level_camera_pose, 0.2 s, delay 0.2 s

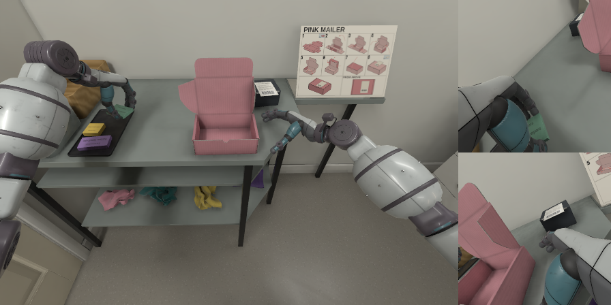R 139 494 580, -89 46 -3, -4 -1 100, 119, tips 21 -33 140, 30 149 141, 5 150 142. L -380 429 638, 0 100 2, -36 2 -93, 50, tips 21 -20 153, 29 -89 155, 6 -90 154. Base. Head 0 46. Camera 527, 0 72 70, 100 0 0
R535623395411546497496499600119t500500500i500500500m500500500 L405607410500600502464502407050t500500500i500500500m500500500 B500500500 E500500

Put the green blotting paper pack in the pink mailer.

Rt501500500i500499501 L428602399501600501437501423035t501487499i500508499m500504499 E500499
